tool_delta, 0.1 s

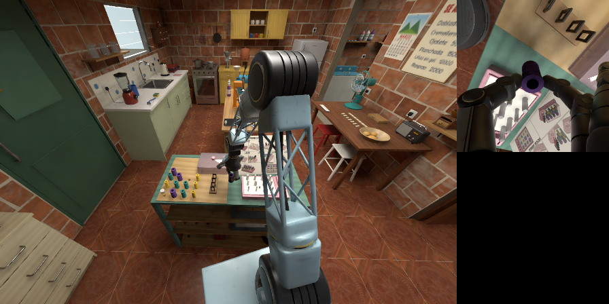R 19 746 644, -4 100 9, -47 -10 88, 27, tips 0 -27 176, 30 106 171, 0 23 178, -30 100 174. Base. Head -15 41. Camera 1765, 0 65 76, 100 0 0

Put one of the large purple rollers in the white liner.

R455479488500500500485t500517494i500502499m500477491r500498501 B500500500
